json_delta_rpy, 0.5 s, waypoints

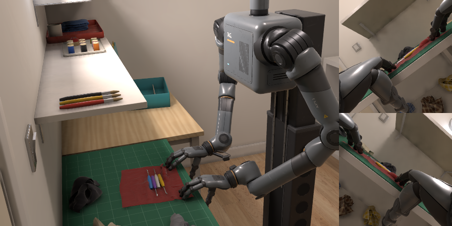R 333 -102 757, 61 2 -79, 79 2 61, 96, tips 16 -11 122, 29 105 124, 6 106 124, -18 105 121. L 345 95 757, 62 -7 -78, -78 7 -62, 96, tips 17 11 122, 29 -105 124, 6 -106 125, -18 -105 121. Base. Camera 731 1206 1581, -25 -89 -38, -95 29 -6

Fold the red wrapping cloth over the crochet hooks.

{"right": {"position": {"x": -9.2, "y": 0.4, "z": -1.3}, "rotation": {"roll": 0.0, "pitch": 0.2, "yaw": 0.0}, "thumb": {"thumb_x": 0.1, "thumb_y": -0.1, "thumb_z": 0.2}, "index": {"index_x": 0.0, "index_y": -1.2, "index_z": 0.7}, "middle": {"middle_x": 0.0, "middle_y": -1.8, "middle_z": 0.3}, "ring": {"ring_x": 0.3, "ring_y": 0.2, "ring_z": 0.0}}, "left": {"position": {"x": -10.2, "y": 0.4, "z": -1.6}, "rotation": {"roll": 0.0, "pitch": 0.3, "yaw": 0.0}, "thumb": {"thumb_x": -0.1, "thumb_y": 0.0, "thumb_z": 0.2}, "index": {"index_x": -0.1, "index_y": 0.5, "index_z": 0.3}, "middle": {"middle_x": 0.0, "middle_y": 1.6, "middle_z": 0.3}, "ring": {"ring_x": 0.4, "ring_y": -0.1, "ring_z": 0.0}}, "base": {"forward": 0.1, "left": 0.0, "turn_left": 0.0}}
